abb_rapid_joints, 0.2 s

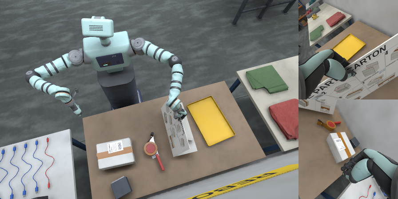R joints 66 85 -47 122 113 -88 58, 423 -259 372, -16 -7 -98, 91 37 -18, 0, tips 10 32 102, 20 39 105, 4 42 106. L joints 86 66 -84 72 106 -99 156, 600 402 317, 27 -24 -93, 3 -97 26, 0, tips 13 -32 104, 18 -41 105, 4 -42 105. Torso joints 327. Base. Camera 952 133 1480, -43 7 -90, 21 98 -2
T_ROB_R: MoveAbsJ [65.7,85.1,-47.0,121.8,113.0,-87.7,58.3], vmax, fine, tool0;
T_ROB_R: g_MoveTo 0.0;
T_ROB_R: Set_thumb [9.7,32.4,101.8];
T_ROB_R: Set_index [19.7,39.4,104.7];
T_ROB_R: Set_middle [3.6,42.1,105.5];
T_ROB_L: MoveAbsJ [86.4,65.8,-83.8,72.2,105.5,-99.0,155.8], vmax, fine, tool0;
T_ROB_L: g_MoveTo 0.0;
T_ROB_L: Set_thumb [12.5,-32.4,104.0];
T_ROB_L: Set_index [17.6,-41.2,105.1];
T_ROB_L: Set_middle [4.2,-42.2,105.0];
Set_torso [327.2];
Set_base [0.0,0.0,0.0];

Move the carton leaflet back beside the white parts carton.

T_ROB_R: MoveAbsJ [65.7,85.2,-47.0,121.9,113.0,-87.7,58.2], vmax, fine, tool0;
T_ROB_R: Set_thumb [10.7,40.4,98.8];
T_ROB_R: Set_index [18.7,34.4,102.7];
T_ROB_R: Set_middle [3.6,38.1,103.5];
T_ROB_L: MoveAbsJ [86.5,66.0,-83.7,72.4,105.6,-99.0,155.8], vmax, fine, tool0;
T_ROB_L: Set_thumb [17.0,-64.4,85.2];
T_ROB_L: Set_index [15.0,-17.8,91.3];
T_ROB_L: Set_middle [4.2,-29.6,97.3];
Set_base [0.0,0.1,0.0];
